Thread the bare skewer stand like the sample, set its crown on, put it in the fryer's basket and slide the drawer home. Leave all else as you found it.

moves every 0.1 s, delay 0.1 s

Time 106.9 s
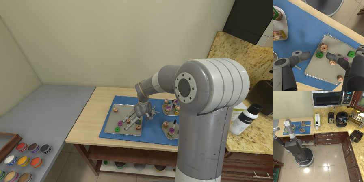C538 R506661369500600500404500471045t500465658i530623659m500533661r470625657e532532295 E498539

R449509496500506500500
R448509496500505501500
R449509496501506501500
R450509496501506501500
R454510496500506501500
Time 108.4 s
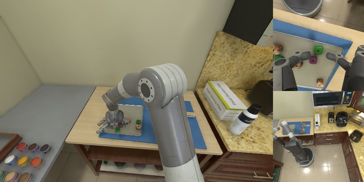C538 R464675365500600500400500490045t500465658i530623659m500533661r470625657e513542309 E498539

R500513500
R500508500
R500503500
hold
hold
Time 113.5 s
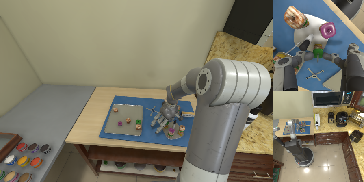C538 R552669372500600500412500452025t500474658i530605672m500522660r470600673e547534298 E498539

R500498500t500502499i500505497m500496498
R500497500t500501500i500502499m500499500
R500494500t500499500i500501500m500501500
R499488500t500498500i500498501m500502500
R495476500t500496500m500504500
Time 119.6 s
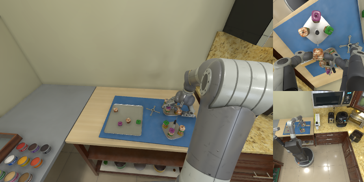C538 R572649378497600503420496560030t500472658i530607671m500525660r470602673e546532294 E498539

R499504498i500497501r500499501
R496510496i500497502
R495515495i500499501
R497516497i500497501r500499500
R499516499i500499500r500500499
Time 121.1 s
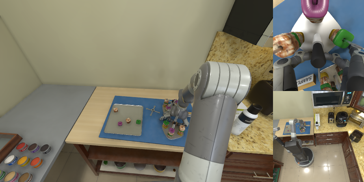C538 R570679377497600503420496560030t500472658i530601673m500525660r470600674e551540308 E498539

hold
hold
R500499500t500502499i500499500m500496498
R500497500t500501500m500499500
R500493500t500499500i500501500m500501500
R500488500t500498500i500501500m500502500
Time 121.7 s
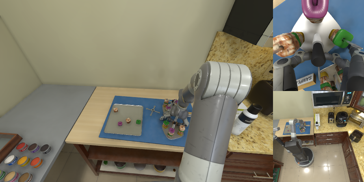C538 R570677377497600503420496560031t500471658i530601673m500525661r470600674e550540307 E498539

R500475500t500496500m500503500
R499462500t500495501m500504500
R493454502500501500500t500493500i500511493m500507500r500512493
R483456505499503500500t500496500i500515490r500516490
R468473509499506500500i500518487r500516490
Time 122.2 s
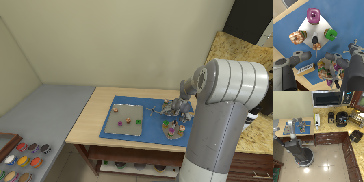C538 R568660378497600503421495561042t500466658i530606671m500531661r470605671e547535299 E498539

R455491513499508500500i500514490m500501499r500514490
R449503515499509501500i500509493r500510492
R448506515500509501500i500505496r500507494
R449507514500509500500i500502498
R449507514500509500500r500502498
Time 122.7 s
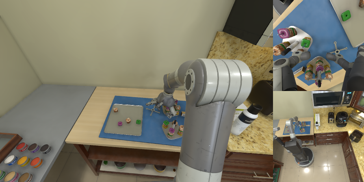C538 R540657386497600503433496574045t500464658i530623658m500533660r470623658e538535301 E498539

R449508515500508500500i500501499
R450507515501507500500r500501499
R452506513501508501500
R454506512501510501500
R454507513500510500500
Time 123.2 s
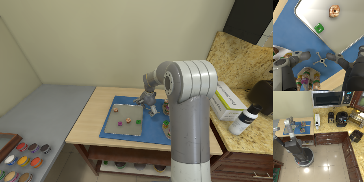C538 R516661393498600503445496583045t500464658i530624657m500533660r470624657e530538307 E498539

R451507514500510500500e474513514
R449506514501509501500e473514513
R449506514501507501500
R451507514501507500500
R450507515500508500500
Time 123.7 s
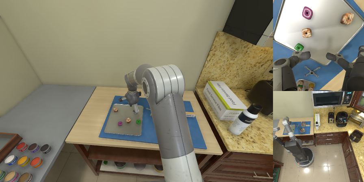C538 R488664401498600503460496591045t500464658i530624657m500533660r470624657e516546315 E498539

R448507515500509501500
R449507514501509501500
R451507514501508500500
R455507513501507500500
R471511509501505501500
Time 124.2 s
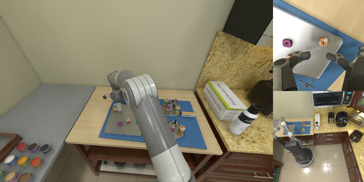C538 R461668409500600503475497597045t500464658i530624657m500533660r470624657e501559323 E498539

R487513504
R497509501
hold
R500500500500500500500
R501499500
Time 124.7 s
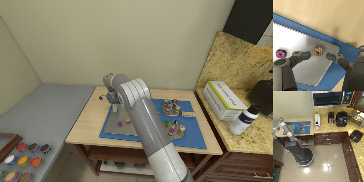C538 R455673411499600504479496598045t500464658i530624657m500533660r470624657e496565326 E498539

hold
hold
R501502500
R501506501
R501511501
R501514501
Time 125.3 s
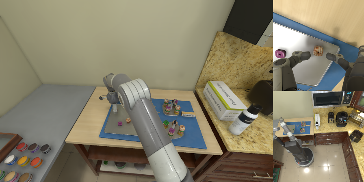C538 R455674411499600504479496598045t500464658i530624657m500533660r470624657e496566326 E498539

R500512500
R500508500
hold
hold
hold
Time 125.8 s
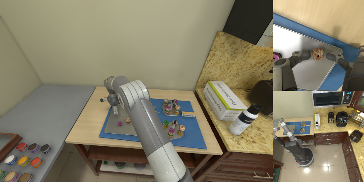C538 R455679411499600504479496598045t500464658i530624657m500533660r470624657e495568328 E498539

Rt500507500m500492500
Rt500510500m500488500
Rt500511500m500488500
Rt500501500m500499500
Rt500501499i500496504m500499498r500496504
Ri500493506m500497497r500493506
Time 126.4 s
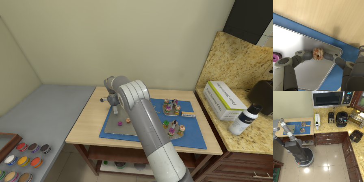C538 R455679411499600504479496598030t500471658i530624657m500525661r470624657e495568328 E498539

R500496500t500503499i500493506m500495498
R500489499t500503499i500492506r500492506
R508480497500502500500i500492506r500492506
R520474492500506500500t500504499i500492506r500492506
R533475487500510500500i500492505r500492505
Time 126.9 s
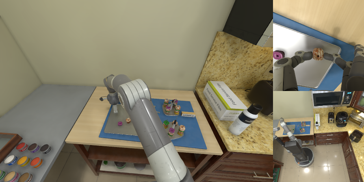C538 R457674410499600504480496598030t500471658i530615665m500525659r470615665e497565326 E498539

R542482483500513500500i500494504r500492505
R547488481500515500500
R548490481499515500500i500495503r500494504
R547489481499514500500
R547489481499513499500
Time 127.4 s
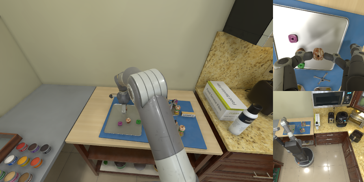C538 R481664400499600505507495600030t500472658i530605672m500525660r470604672e509547313 E498539

R547489481499513499500
R546490481499512500500i500498501r500500499
R541491484500513500500
R533493487500516499500
R531493487499516499500i500499500r500499501
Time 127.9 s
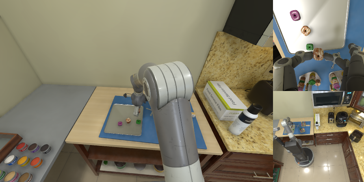C538 R504659391500600505529495596030t500472658i530602673m500525660r470601673e517539304 E498539

R538492484499513499500
R546490482499512500500i500499500r500498501
R548489481499512500500
R547490481499513499500
R547490481500514499500
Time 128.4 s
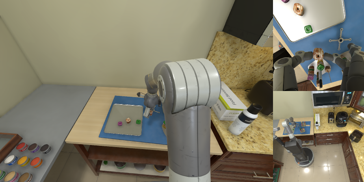C538 R525655382501600504553496585030t500472658i530600673m500525660r470600674e524533296 E498539

R547489481500514500500
R546489482499514500500
R538492485499512499500
R525495490499508499500
R513497494500504499500
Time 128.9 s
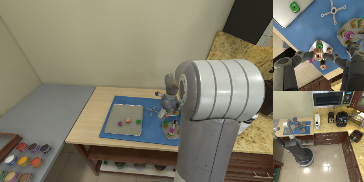C538 R550649372503600503573496568030t500472658i530600673m500525660r470600674e531529287 E498539

R505499498
hold
R500500501
hold
R499503501
